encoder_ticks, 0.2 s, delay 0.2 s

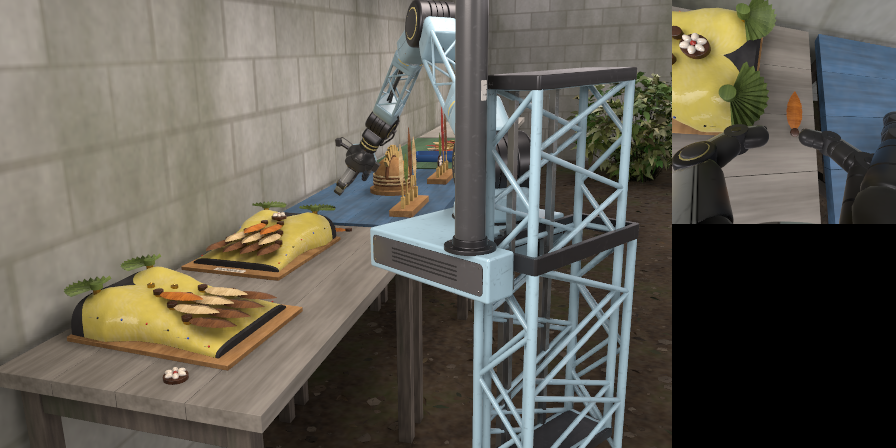R joints 29 50 7 82 44 27 -4, 923 -286 965, 57 16 -81, 48 -86 17, 36, tips 0 -31 158, 30 124 157, 0 29 160, -30 125 157. Torso joints 532. Base. Camera -791 1042 1399, 77 -58 -25, -61 -79 -4
2383,2612,2127,2987,2545,2352,1998,36,0,-31,158,30,124,157,0,29,160,-30,125,157,532,0,0,2048

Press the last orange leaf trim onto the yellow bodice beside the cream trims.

2415,2723,2137,2880,2539,2358,1965,36,0,-31,158,30,124,158,0,29,160,-30,125,157,532,0,0,2048
